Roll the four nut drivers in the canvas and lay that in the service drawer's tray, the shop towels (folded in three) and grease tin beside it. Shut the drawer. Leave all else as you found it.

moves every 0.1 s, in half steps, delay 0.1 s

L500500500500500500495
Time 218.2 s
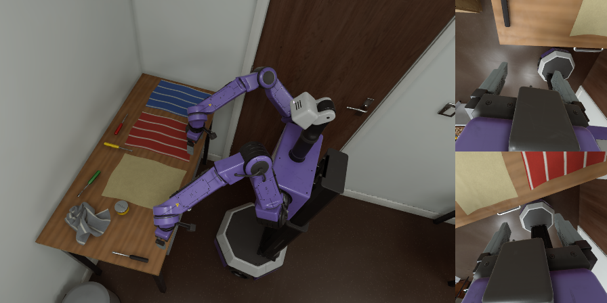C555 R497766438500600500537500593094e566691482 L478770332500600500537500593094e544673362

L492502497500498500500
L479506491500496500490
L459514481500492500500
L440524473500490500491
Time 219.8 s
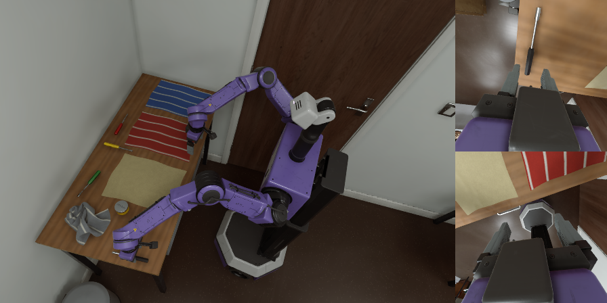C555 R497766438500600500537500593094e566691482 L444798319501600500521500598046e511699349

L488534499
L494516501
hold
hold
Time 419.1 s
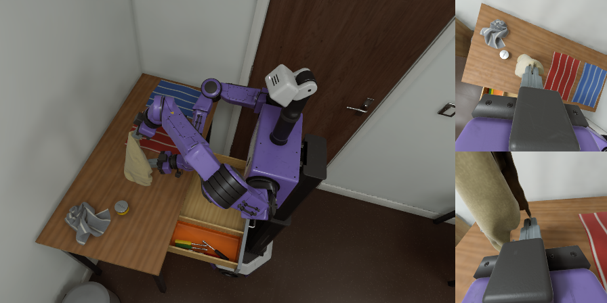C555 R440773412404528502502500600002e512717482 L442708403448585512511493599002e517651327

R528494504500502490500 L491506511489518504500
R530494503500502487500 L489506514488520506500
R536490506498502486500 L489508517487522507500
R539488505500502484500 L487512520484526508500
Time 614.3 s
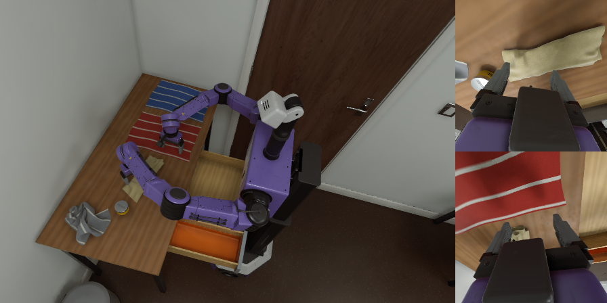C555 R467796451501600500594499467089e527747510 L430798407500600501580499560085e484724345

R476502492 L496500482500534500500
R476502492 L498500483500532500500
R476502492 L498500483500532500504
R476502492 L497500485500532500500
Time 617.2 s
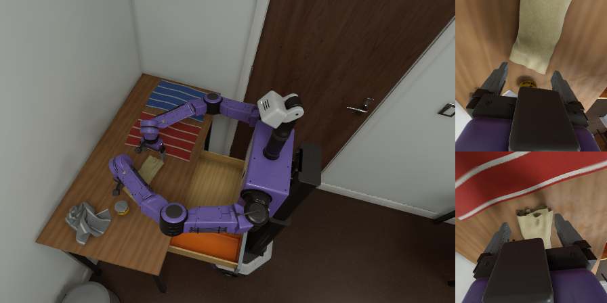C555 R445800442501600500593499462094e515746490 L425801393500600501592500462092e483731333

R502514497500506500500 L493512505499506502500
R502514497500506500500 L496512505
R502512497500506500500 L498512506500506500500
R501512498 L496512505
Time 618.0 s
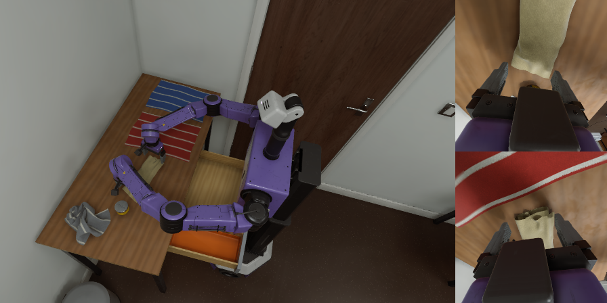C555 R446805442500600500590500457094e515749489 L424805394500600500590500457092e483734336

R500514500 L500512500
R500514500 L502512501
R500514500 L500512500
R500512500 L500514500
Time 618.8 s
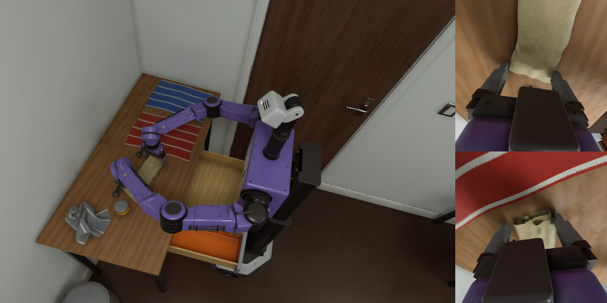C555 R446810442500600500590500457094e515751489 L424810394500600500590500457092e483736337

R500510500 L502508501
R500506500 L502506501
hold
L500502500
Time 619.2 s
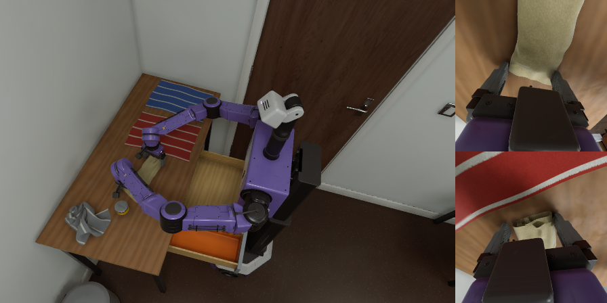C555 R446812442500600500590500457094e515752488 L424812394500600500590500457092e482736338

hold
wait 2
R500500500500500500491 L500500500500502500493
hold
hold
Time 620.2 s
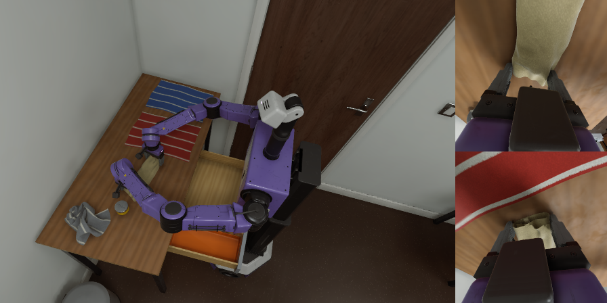C555 R446812442500600500590500457075e515752488 L424812394500600500590500456075e482737338

hold
R500500500500500500490 L500498500500500500490
hold
hold
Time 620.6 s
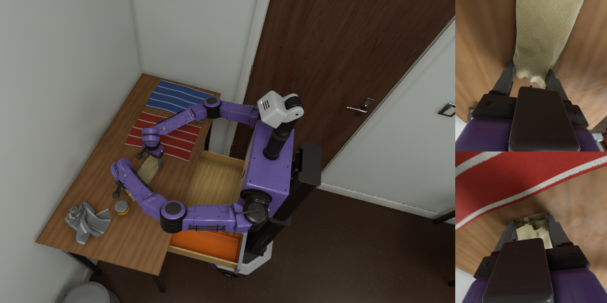C555 R446812442499600501590501457065e515752488 L424812394500600500590500456065e482737338

hold
R501500498500500500490 L502500501500500500490
hold
hold
hold
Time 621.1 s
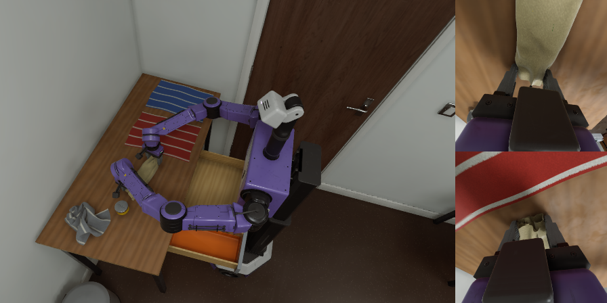C555 R446812442500600501590501457055e515752488 L424812395500600500590500456055e482737338

R502500501500500500490 L501500498500500500490
hold
hold
hold
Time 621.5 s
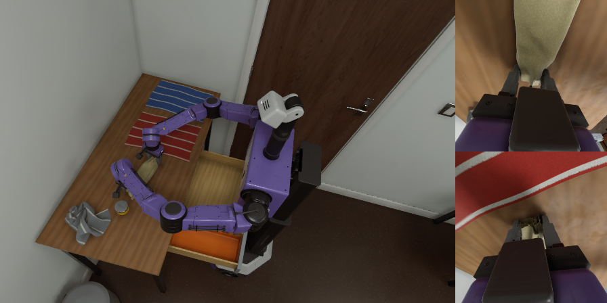C555 R446812442500600501590501457045e515752488 L424812394500600500590500456045e482737338

R500500500500500500490 L500500500500500500490
hold
hold
hold
R500500500500500500490 L500500500500500500490
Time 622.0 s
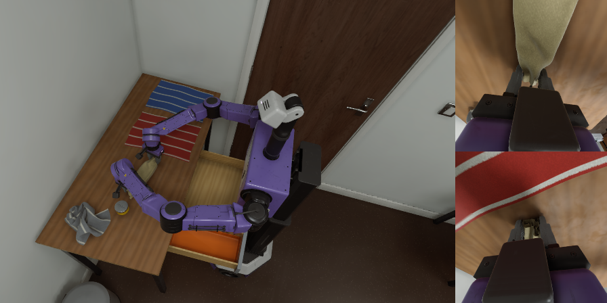C555 R446812442500600501590501457035e515752488 L424812394500600500590500456035e482737338

hold
hold
hold
R500500500500500500491 L500500500500500500490
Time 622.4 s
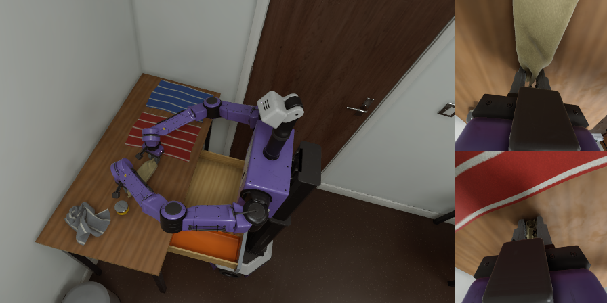C555 R446812442500600501590501457025e515752488 L424812394500600500590500456025e482737338

hold
hold
hold
R500500500500500500492 L500500500500500500492
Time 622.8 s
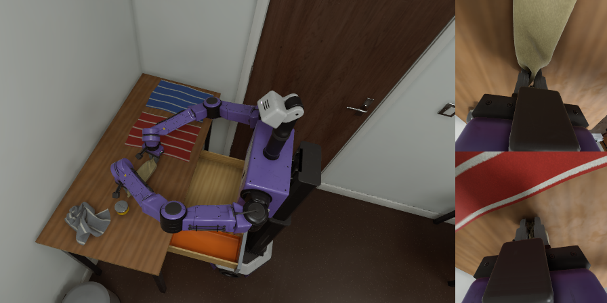C555 R446812442500600501590501457016e515752488 L424812394500600500590500456015e482737338

R500500500500500500492 L500500500500500500492
hold
hold
hold
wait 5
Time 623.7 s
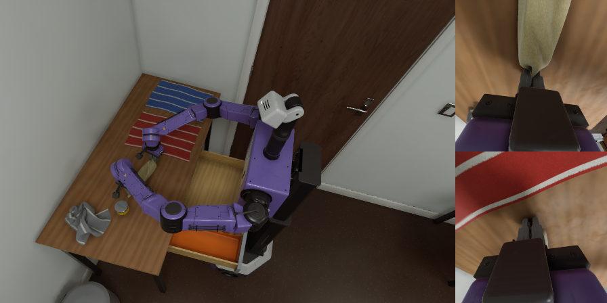C555 R446812442499600501590501457009e515752488 L424812394500600500590500456007e482737338

hold
hold
hold
hold
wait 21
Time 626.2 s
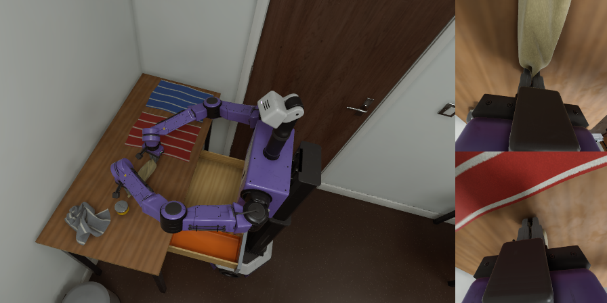C555 R446812442499600501590501457009e515752488 L424812394500600500590500456007e482737338

hold
hold
hold
hold
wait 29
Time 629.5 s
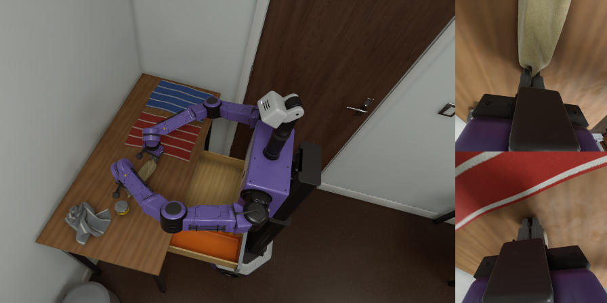C555 R446812442499600501590501457009e515752488 L424812394500600500590500456007e482737338

hold
hold
hold
hold
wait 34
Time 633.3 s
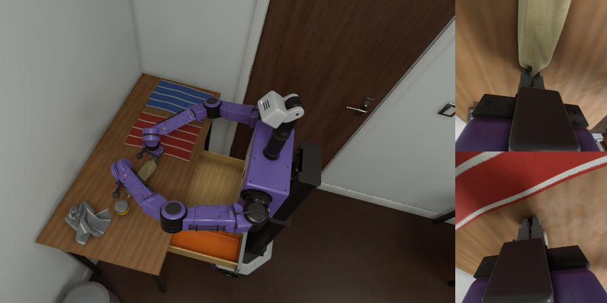C555 R446812442499600501590501457009e515752488 L424812394500600500590500456007e482737338

R500502500500500500504 L500500500500500500506
hold
hold
hold
R500498500
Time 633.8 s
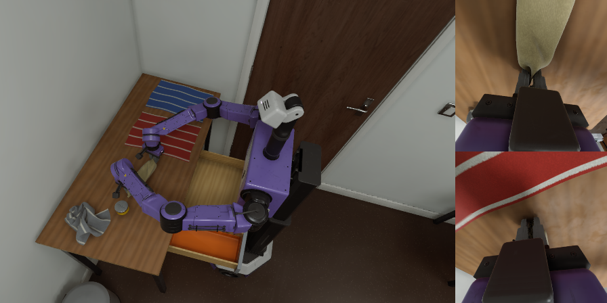C555 R446812442500600500590501457013e515752488 L424812394500600500590500456013e482737338

hold
hold
hold
hold
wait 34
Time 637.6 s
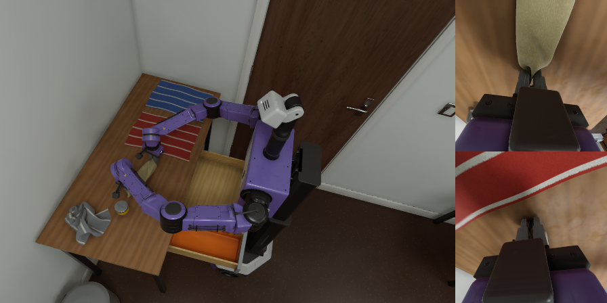C555 R446812442500600501590501457013e515752488 L424812394500600500590500456013e482737338

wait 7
R500500500500500500494 L500500500500500500493
R500500500500500500494 L500500500500500500493
hold
hold
hold
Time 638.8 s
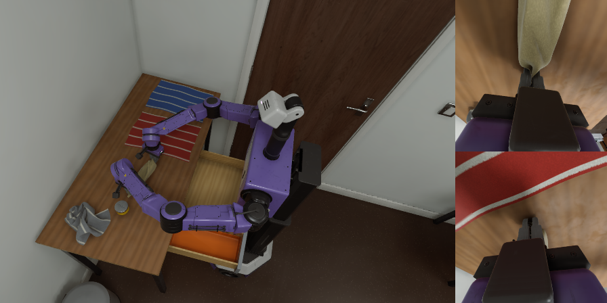C555 R446812442499600501590501457007e515752488 L424812394500600500590500456007e482737338

hold
hold
hold
hold
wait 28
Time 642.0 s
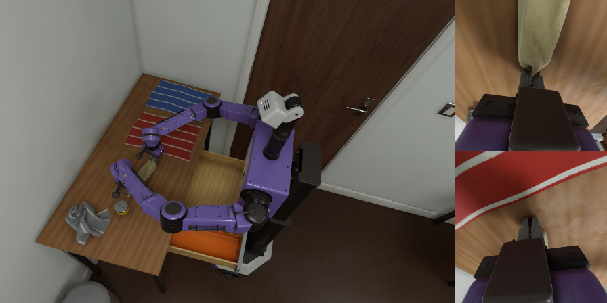C555 R446812442499600500590501457007e515752488 L424812394500600500590500456007e482737338

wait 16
R500496500 L499496502
R500492500 L499490502
R500484500 L500484500
R500478500 L500478500e502498491
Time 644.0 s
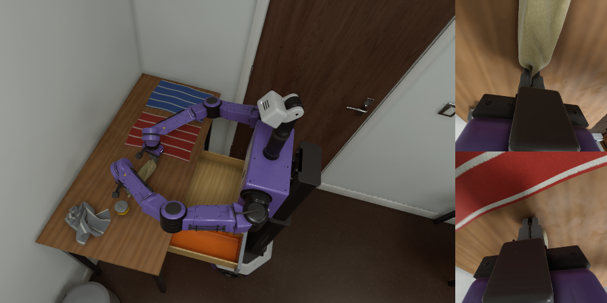C555 R446811442500600501590501457007e515752489 L424811394500600500590500456007e482736338

R500474500 L500474500e502492494
R500474500 L502474501e501492496
R500474500 L500474500
R500474500 L502474501
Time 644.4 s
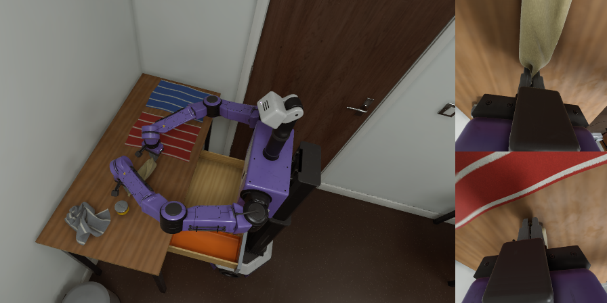C555 R446807442500600501590501457007e515750489 L424806394500600500590500456007e483735337

R502476501 L501476498
R502476501 L501476498
R500478500 L500478500
R500484500 L500484500
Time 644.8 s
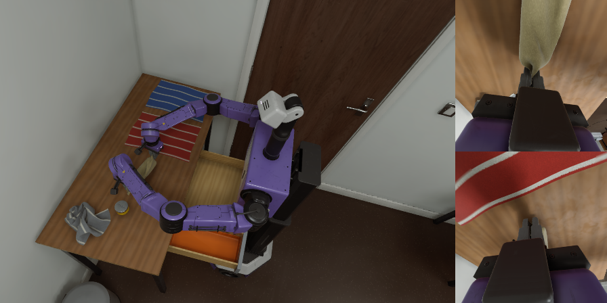C555 R446802442499600501590501457007e515747490 L424802394500600500590500456007e483733336

R500490500e502502501 L500490500
hold
hold
hold
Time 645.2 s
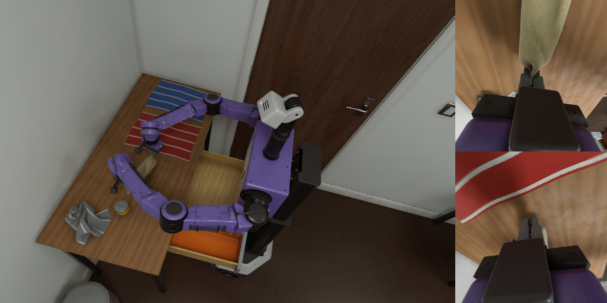C555 R446801442500600501590501457007e515747490 L424801394500600500590500456007e483732336

hold
R501498498
R501492498e500494500 L502492501e500492500
R501478498e500480500 L502478501e500478500
R500460500e502464501 L502460501e501464498
R500444500e500452503 L501444498e498452499
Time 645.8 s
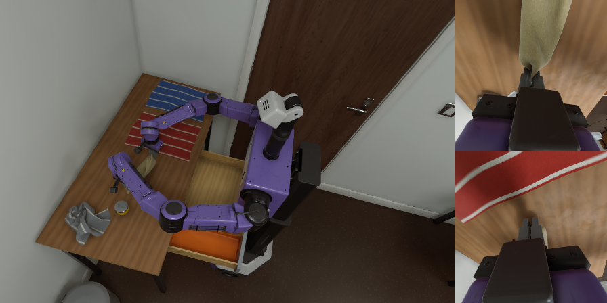C555 R446799442500600501590501457007e515746489 L424799394500600500590500456007e483730336

R502444501e500452503 L501446498e500452497
R501450498e502454501 L500450500e500452500
R500452500e500452500 L500452500e500452500
R500454500e500454500 L500454500e500454500
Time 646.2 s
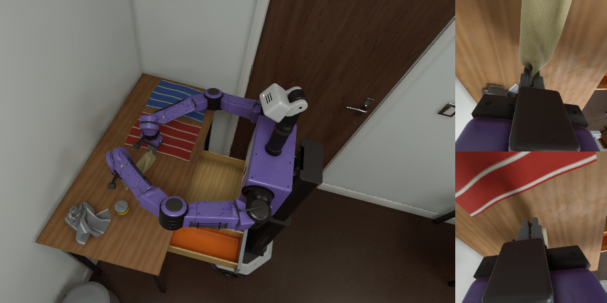C555 R446790442499600501590501457007e515737490 L424790394500600500590500456007e483722336

R500454500e502454501 L500454500e500456500
R503456500e502456501 L503456500e500456500
R501454498e502454501 L500454500e500454500
R500452500e502454501 L502452501e500452500
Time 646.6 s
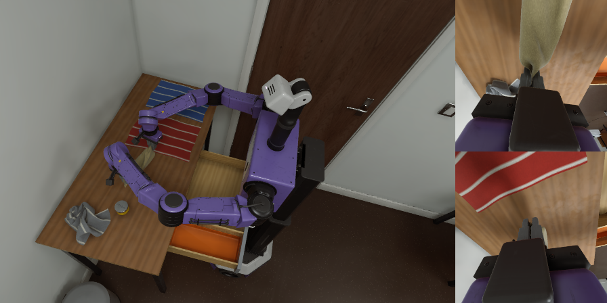C555 R446781442499600501590501457007e515729490 L424781394500600500590500456007e483714336

R500454500e500454500 L500454500e500454500
R500458500e502458501 L502458501e500458500
R500472500e502466501 L500472500e500466500
R500486500 L500486500
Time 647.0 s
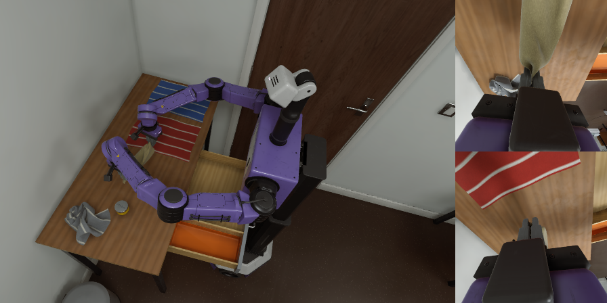C555 R446773442500600501590501457007e515721490 L424773394500600500590500456007e483705336

Re502494501 Le498492499
hold
hold
hold
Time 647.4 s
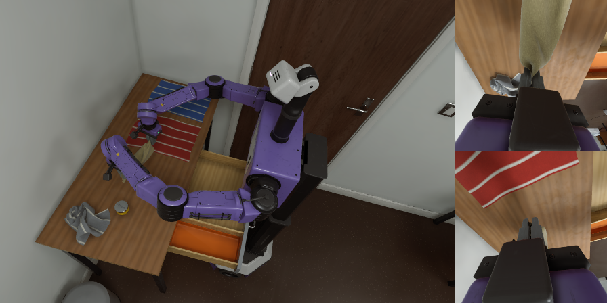C555 R445772442500600501590501457007e515718489 L424772394500600500590500456007e483703336

hold
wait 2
B500500501
B500500502
B500500503
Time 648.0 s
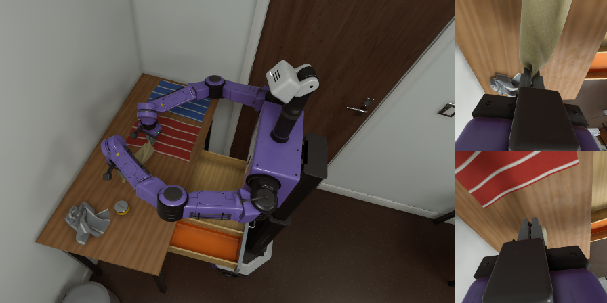C555 R445772442500600501590501457007e515718489 L424772394500600500590500456007e483703336

B500500504
B500500505
B500500505
B500500505
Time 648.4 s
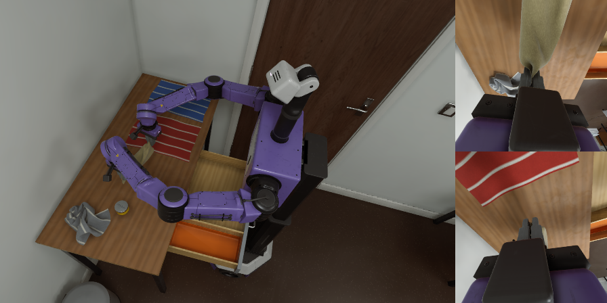C555 R445772440499600501591501458007e514718489 L424772393500600500590500457007e483703335

B500500506
B500500506
B500500507
B500500507
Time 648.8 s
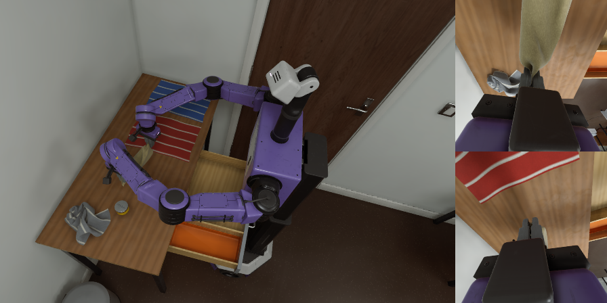C555 R444772438499600501591501459007e512718487 L424772390500600500591500459007e485703333

B500500508
B500500508
B500500509
B500500509
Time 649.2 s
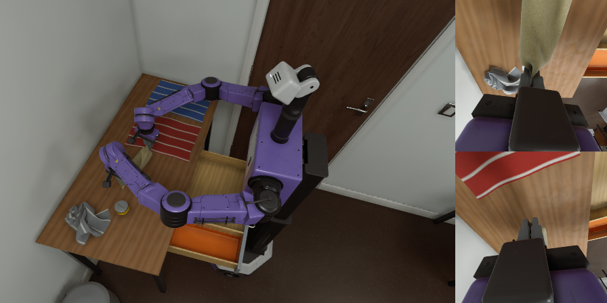C555 R444772435499600501592501461007e510718486 L424772386500600500592500461007e486703331

B500500509
B500500509
B500500509
B500500509
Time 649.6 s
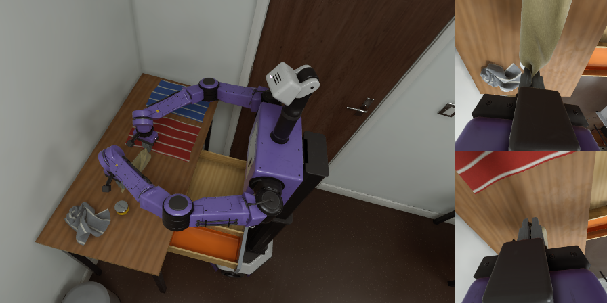C555 R443772431499600501593501464007e508718484 L425772382500600500593500463007e488703329

B500500509
B500500509
B500500509
B500500509
